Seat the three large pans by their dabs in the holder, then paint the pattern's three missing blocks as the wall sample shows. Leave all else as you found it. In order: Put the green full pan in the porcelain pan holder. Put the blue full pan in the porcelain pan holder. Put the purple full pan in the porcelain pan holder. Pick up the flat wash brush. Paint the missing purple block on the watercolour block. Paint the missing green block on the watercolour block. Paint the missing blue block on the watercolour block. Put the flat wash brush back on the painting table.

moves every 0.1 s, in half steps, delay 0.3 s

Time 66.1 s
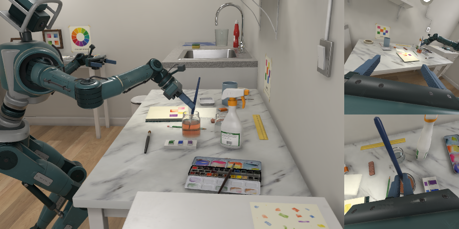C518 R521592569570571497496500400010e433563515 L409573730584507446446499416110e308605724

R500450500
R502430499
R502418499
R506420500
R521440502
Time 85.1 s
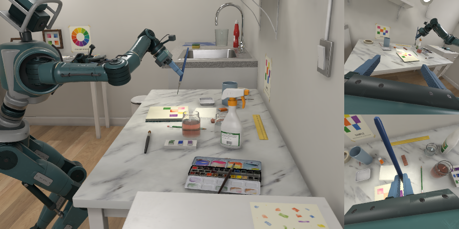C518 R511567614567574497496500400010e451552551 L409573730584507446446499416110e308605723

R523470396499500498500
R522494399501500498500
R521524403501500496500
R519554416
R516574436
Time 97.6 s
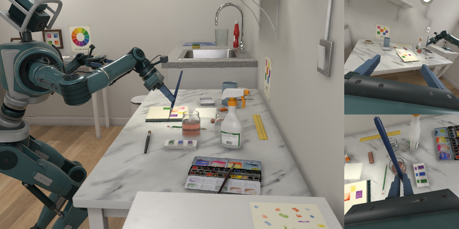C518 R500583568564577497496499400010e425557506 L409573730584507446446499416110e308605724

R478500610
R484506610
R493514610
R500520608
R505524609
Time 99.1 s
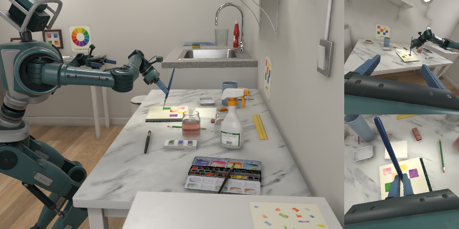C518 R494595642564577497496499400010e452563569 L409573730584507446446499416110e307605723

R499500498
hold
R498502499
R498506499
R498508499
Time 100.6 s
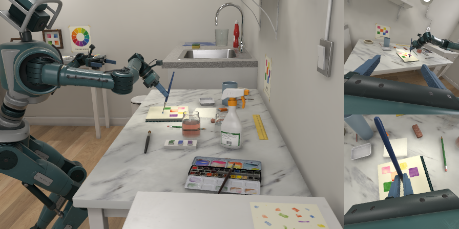C518 R493598642564577497496499400010e452565569 L409573730584507446446499416110e308605723

hold
R506500500
R516500500
R521500501
R521500501
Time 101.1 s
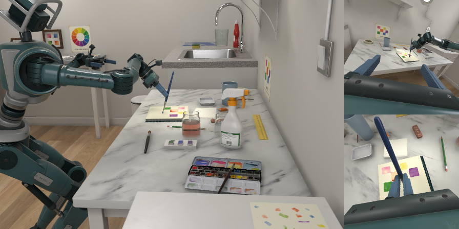C518 R493598642565576497496500400010e452566569 L409573730584507446446499416110e308605723

R520500499
R520500499
R520500499
R518500499
R513496501
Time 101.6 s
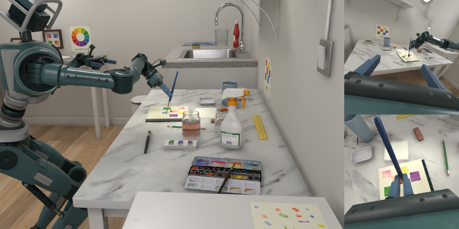C518 R498598642564576497496500400010e452565569 L409573730584507446446499416110e308605723

R502492499
R484492496
R468496490
R459502488
R461506488
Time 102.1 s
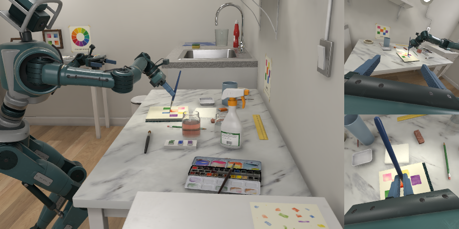C518 R501597641565576497496500400010e452564570 L409573730584507446446499416110e308605723

R477508492
R493506498
R508504500
R516502500
R521500501
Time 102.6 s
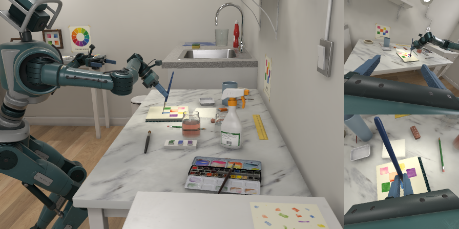C518 R493598639565576497496500400010e452566566 L409573730584507446446499416110e308605723

R521500501
R520500499
R520500499
R520500499
R519500501
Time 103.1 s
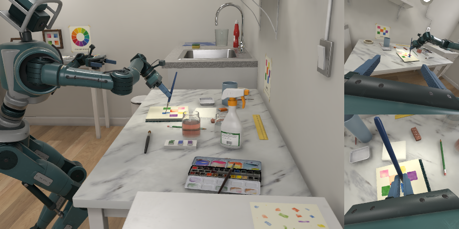C518 R497598639564576497496500400010e452565566 L409573730584507446446499416110e308605723

R513496501
R502492499
R484492494
R466496491
R459502488
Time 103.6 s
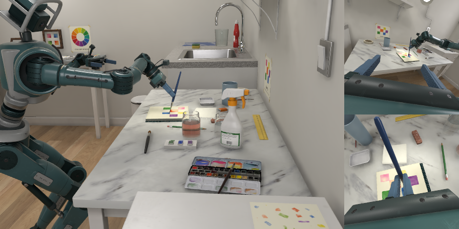C518 R501598639565576497496500400010e452565567 L409573730584507446446499416110e308605723

R462506490
R478508494
R493506498
R508504498
R516502498
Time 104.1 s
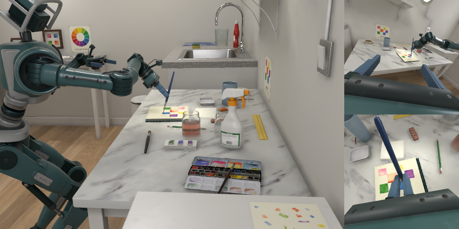C518 R493598636565576498496500400010e452566564 L409573730584507446446499416110e308605723

R520500499
R521500501
R521500501
R521500501
R520500499
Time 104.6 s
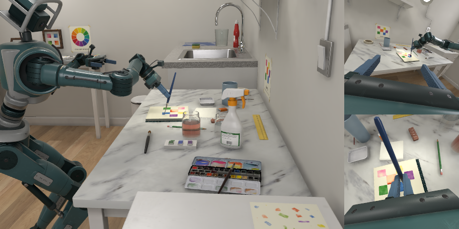C518 R495598636564576497496500400010e452566563 L409573730584507446446499416110e308605723

R518500499
R512494499
R504490501
R501492502
hold
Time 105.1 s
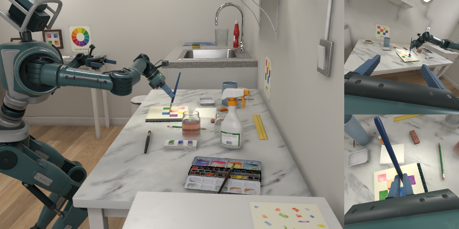C518 R501598636564576497496500400010e452565564 L409573730584507446446499416110e308605723

hold
R499486498
R503472495
R508454477
R515442455499500498500
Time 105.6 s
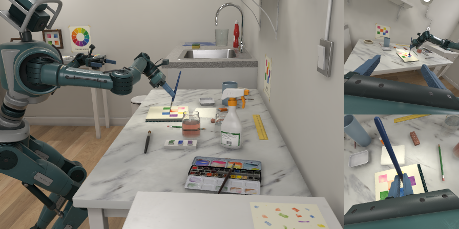C518 R501597636565576497496500400010e452565564 L409573730584507446446499416110e308605723

R521434432
R525434416499500498500
R527436410499500496500
R529440407
R529448403499500496500
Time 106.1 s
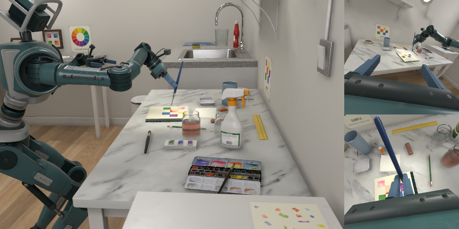C518 R505583625566575497496500400010e452559557 L409573730584507446446499416110e308605723

R531458400
R532470396499500496500
R533482394e467490426
R533494392499500496500
R532502396
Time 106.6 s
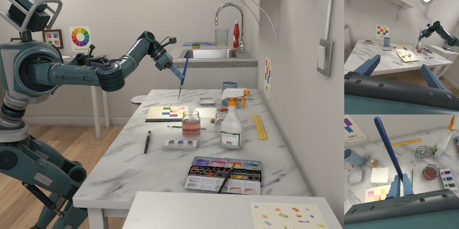C518 R511570602568574497496500400010e447554537 L409573730584507446446499416110e308605723

R526514412499502496500
R521526432
R512550461499500498500
R503572482
R499584496
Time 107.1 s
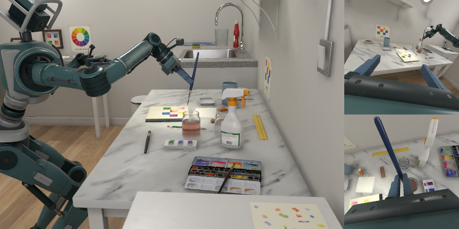C518 R520569573570571496496499400010e438554520 L409573730584507446446499416110e308605724

R500580500
R501562502
R501540502
R499520513
R499506519
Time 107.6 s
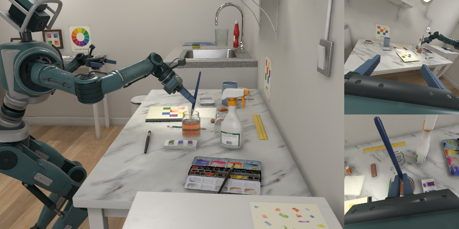C518 R521586569570571496496499400010e433559515 L409573730584507446446499416110e308605724

R498500494
R499498465
R499500490
R501500527
R501500510500500500500
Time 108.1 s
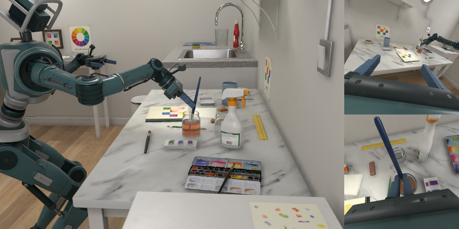C518 R521592569570571496496499400010e434560515 L409573730584507446446499416110e308605724

R499498473
R499500490e494492491
R501500527
R501500510
R500500471
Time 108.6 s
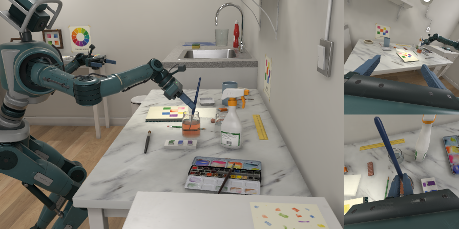C518 R521592567570571497496499400010e432560514 L409573730584507446446499416110e308605724

R500500477
R500500508
R501500518
hold
hold
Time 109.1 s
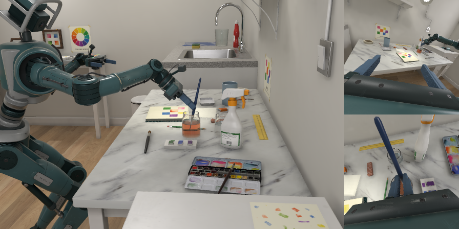C518 R521592567570571497496500400010e432559513 L409573730584507446446499416110e308605723

hold
R498488501
R500472500
R500446500
R500426500
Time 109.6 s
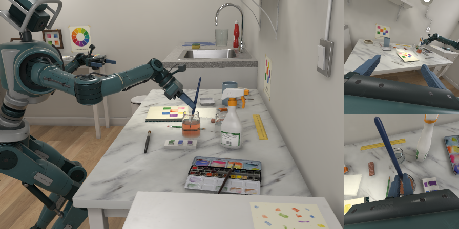C518 R521592569570571497496499400010e433560514 L409573730584507446446499416110e308605723

R501410502
R501406502
R500408500
R500416500
R500438500e508476512
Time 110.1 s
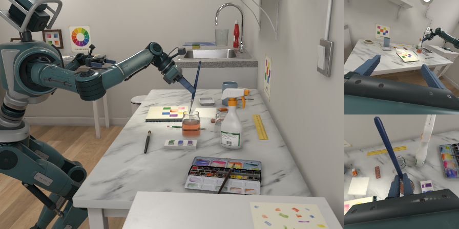C518 R521574569570571497496499400010e435556516 L409573730584507446446499416110e308605723

R502462499
R502482499
hold
hold
hold
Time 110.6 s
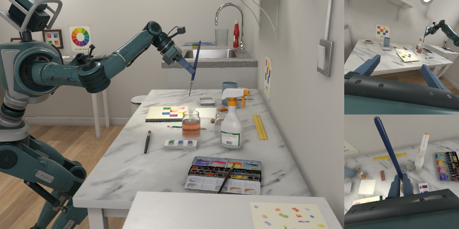C518 R521557569570571497496499400010e437550519 L409573730584507446446499416110e308605723

B503499502
B512494509
B525489519
B538484529
B548480536
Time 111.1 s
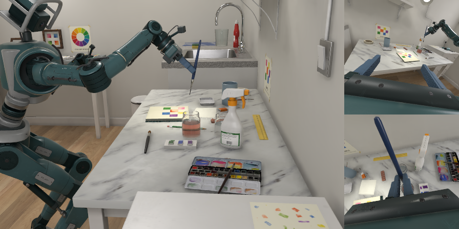C518 R522556570571571497496499400010e438550520 L409573730584507447447499415110e308605723

B555477540
B557476542
B554477541
B548480537
B540483530
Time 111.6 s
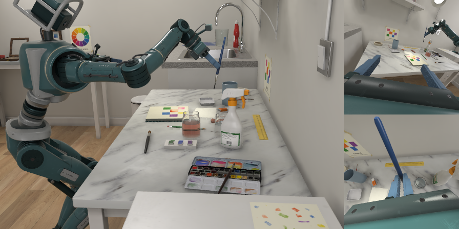C518 R548557590570571505507499400010e470550532 L418573738590507456456499410110e318605720

B529488522
B515494512
hold
hold
hold
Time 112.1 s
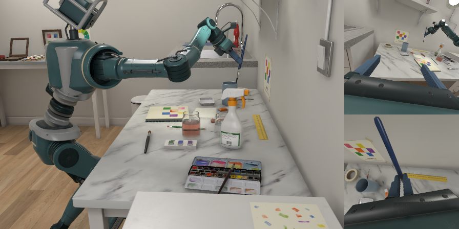C518 R576557619569571513520499402010e505550551 L429573749594507468468499405110e331605718

hold
hold
hold
R500506502504504504500
R500514504508512508500
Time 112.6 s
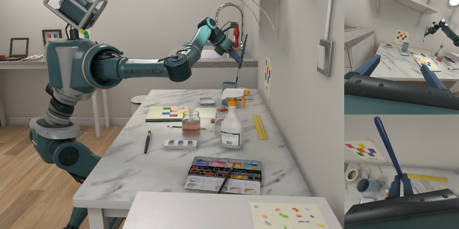C518 R576557619569571514520499402010e506550551 L428573749594507468468499405110e331605718

R500528508514522516500
R502542510521532523500
R502554514527540531500
R500562518533548535500
R498566520535552537500
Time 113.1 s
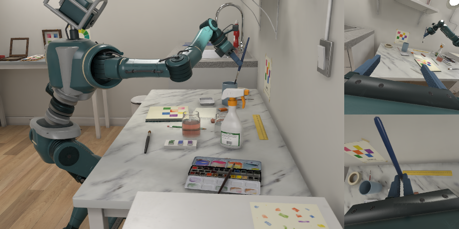C518 R576561621564576512508509401010e507551553 L428573749595507468468499405110e331605718

R499568522535552539500
R501566524535552539500
R501564524535554537500
R501564524537554537500
R501564524537552539500
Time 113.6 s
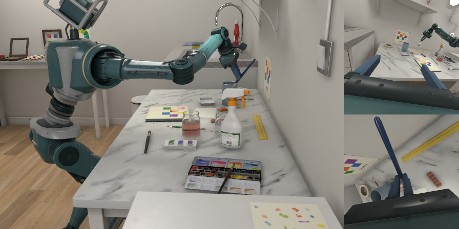C518 R576578626541590514458532415010e510555562 L428573749595507468468499405110e331605718

R501562524537552539500
R503560526535552539500
R503560526535552537500
R503560526535552537500
R505560524533550535500
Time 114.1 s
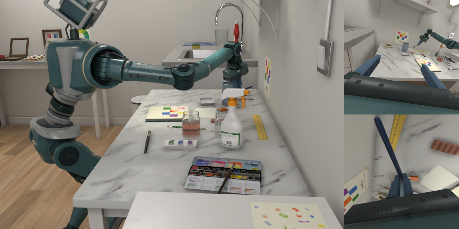C518 R577595632518593531414530459010e511562568 L428573749595507468468499405110e331605718

R505560522531544531500
R502558516521530521500
R502554508512516512500
R500542504
R500530500502502502500
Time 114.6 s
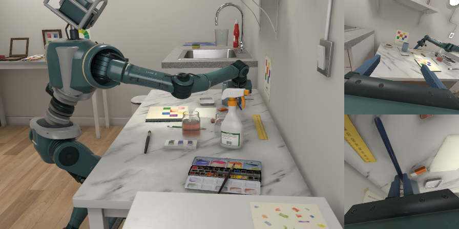C518 R578610638507585552400506504010e510572571 L428573749595507468468499405110e331605718

R500516500
hold
hold
hold
hold
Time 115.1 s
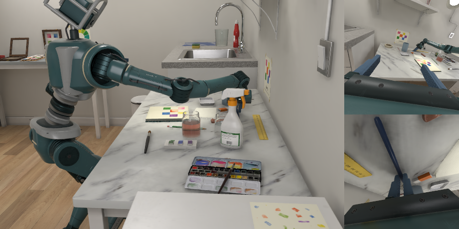C518 R578620640506582556401499512010e508576573 L428573749594507468468499405110e331605718

hold
R500498500
hold
hold
hold
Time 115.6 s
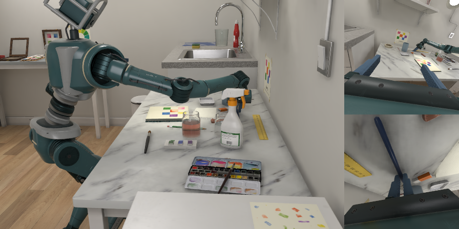C518 R578620640506583556401500511010e508576573 L428573749594507468468499405110e331605718

R500502498
R498508498
R498510498
R500510500
R500508500
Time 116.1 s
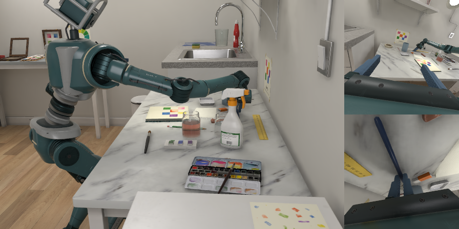C518 R578620640506583556401500511010e508576573 L428573749595507468468499405110e331605718

R498508500
R500510500498500500500
R500500500500500500500
hold
hold
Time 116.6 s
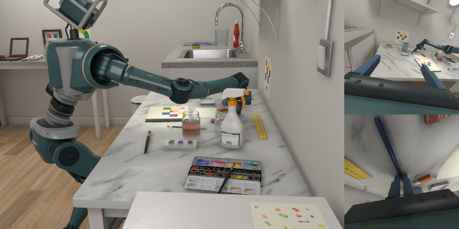C518 R578621639507582556401500511010e508577572 L428573749595507468468499405110e331605718

hold
hold
hold
R498500500498500500526
hold
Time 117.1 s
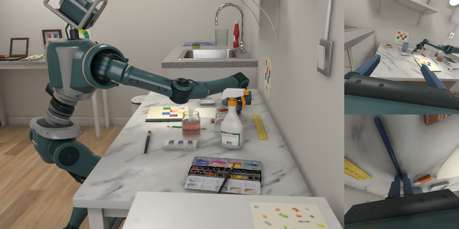C518 R578621639506582556401500511010e508577572 L428573749595507468468499405110e331605718

hold
hold
hold
hold
R500496500
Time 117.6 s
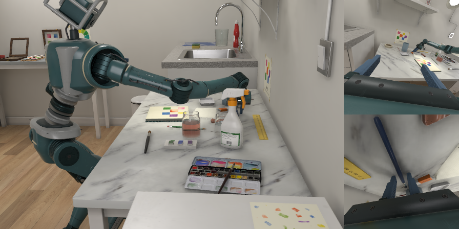C518 R577621639506583556401500511033e508577572 L428573749594507468468499405110e331605718

R500488500
R498472498
R494452496
R486436494
R474432491
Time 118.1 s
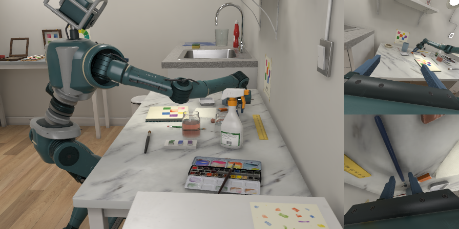C518 R577620639506583556401500511036e508576572 L428573749594507468468499405110e331605718

R464434487
R460440485
R462450487
R472468491
R484482494
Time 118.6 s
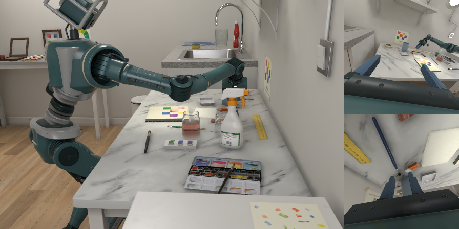C518 R572605637507583555401500512036e508572564 L428573749594507468468499405110e331605718

R494492498
hold
hold
R500500500
hold
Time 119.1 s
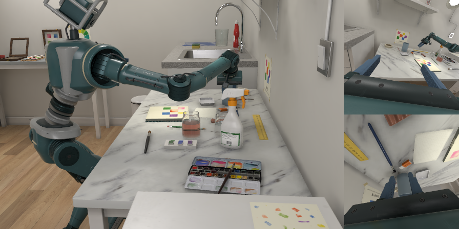C518 R566597635507583555401500512036e507570557 L428573749594507468468499405110e331605718

hold
hold
hold
hold
hold
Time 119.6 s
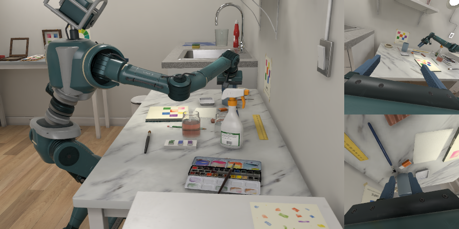C518 R566597635506583555401500511036e507570557 L428573749595507468468499405110e331605718

hold
hold
hold
hold
hold
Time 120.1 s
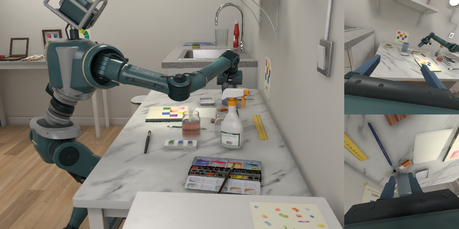C518 R566597635506583555401500511036e507570557 L428573749594507468468499405110e331605718

hold
hold
hold
hold
hold
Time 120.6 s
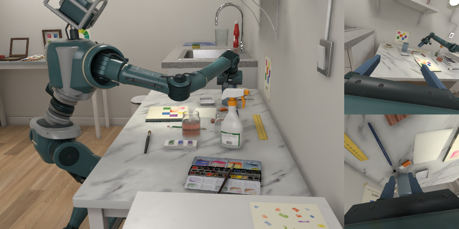C518 R566597635506583555401500511036e507570557 L428573749594507468468499405110e331605718

done
